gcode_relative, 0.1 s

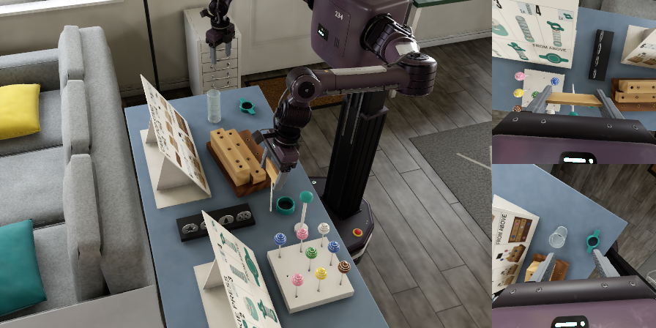R 408 -288 273, 0 0 -100, -93 -36 0, 70. L 588 373 327, 24 -3 -97, -14 -99 0, 79. Base. Camera 1082 1094 1257, -35 -61 -71, -87 49 2

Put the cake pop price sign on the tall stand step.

T2 G91 G1 X-3.7 Y-22.4 Z-0.7 A0.0 B0.0 C0.0 S72.7
